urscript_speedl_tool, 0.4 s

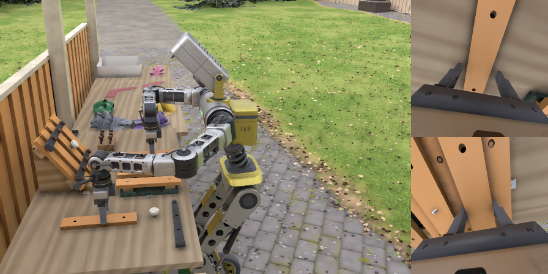R -238 748 1675, 0 100 0, -14 0 99, 55. L -352 783 1219, 0 100 0, -15 0 99, 75. Base. Camera 818, 0 37 93, 100 -1 0

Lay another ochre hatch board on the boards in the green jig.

speedl(in_tool([-0.001, -0.001, 0.013, 0.00, 0.00, 0.00]), a=5) # right
rq_move(87) # right
speedl(in_tool([0.000, 0.000, 0.042, 0.00, 0.00, 0.00]), a=5) # left
rq_move(173) # left
set_base([0.000, 0.000, 0.000])
